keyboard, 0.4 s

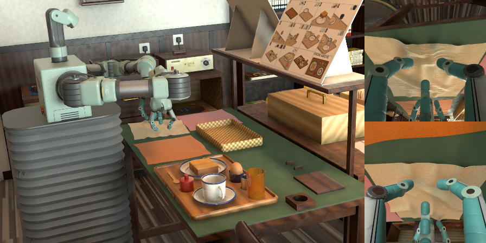R -130 662 2076, -3 97 25, -94 -11 31, 47, tips 0 -32 147, 27 16 146, -27 16 147. L -177 663 2229, 7 97 -24, 73 11 67, 47, tips 0 31 146, 27 -16 146, -27 -16 147. Base. Camera 702, -2 30 95, 100 6 0

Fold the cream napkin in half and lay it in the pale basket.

R> a4 s2 L> a4
